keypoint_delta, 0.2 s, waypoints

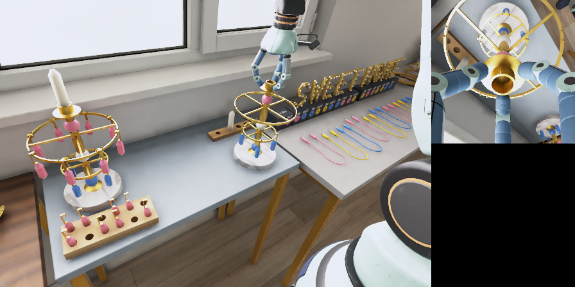R 181 287 662, 0 100 1, -58 1 -82, 38, tips 0 -27 147, 24 13 147, -23 13 147. Base. Camera 574, 4 62 78, 100 -7 0

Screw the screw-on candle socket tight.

R500500500496500495503500505t500506500i495498500m504498500
